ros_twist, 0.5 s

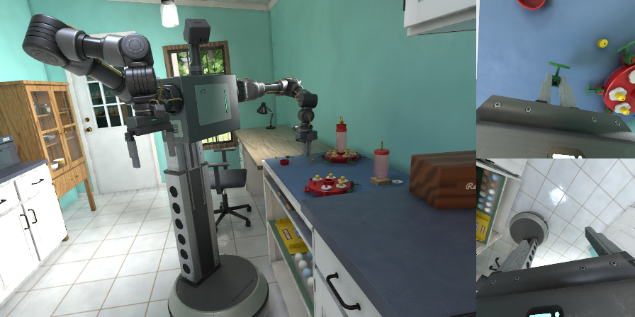R 316 -470 310, 0 0 -100, 0 -100 0, 110. L 351 464 90, 0 0 -100, 53 84 0, 15. Base. Camera 970 -913 481, -61 75 -25, 79 60 -10

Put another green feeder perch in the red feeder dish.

right_twist: {linear: {x: 0.000, y: 0.000, z: 0.000}, angular: {x: 0.00, y: 0.00, z: 0.00}}
right_gripper: {position: 0.110}
left_twist: {linear: {x: 0.102, y: -0.210, z: -0.001}, angular: {x: 0.00, y: 0.00, z: 0.19}}
left_gripper: {position: 0.008}
cmd_vel: {linear: {x: 0.000, y: 0.000}, angular: {z: 0.000}}
